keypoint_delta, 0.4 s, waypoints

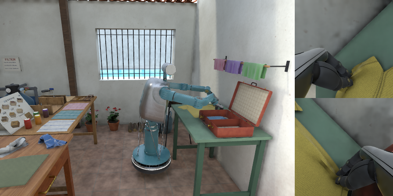R 752 666 1718, 0 100 0, 100 0 7, 0, tips 15 39 125, 21 51 126, 5 49 125. L 823 666 2017, 0 100 0, -100 0 -7, 0, tips 17 -39 125, 22 -50 125, 8 -48 126. Base. Camera 682, 0 27 96, 100 0 0

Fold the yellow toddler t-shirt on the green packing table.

R495493499499499500499499500t503529486i497479490m500491495 L468462497496500499505500500t501469485i498518491m497510495 B500500500
